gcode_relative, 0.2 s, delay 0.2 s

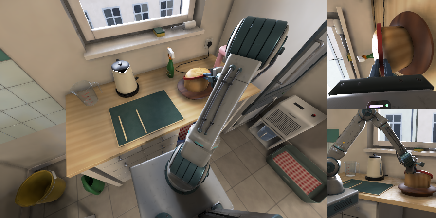R 495 -373 185, 87 5 -50, -50 -3 -87, 12. Base. Head -22 53. Camera -8 123 696, 56 -23 -80, -37 -93 0

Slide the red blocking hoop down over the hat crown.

G91 G1 X-7.3 Y-0.3 Z-9.7 A0.4 B-5.6 C0.3 S0.0
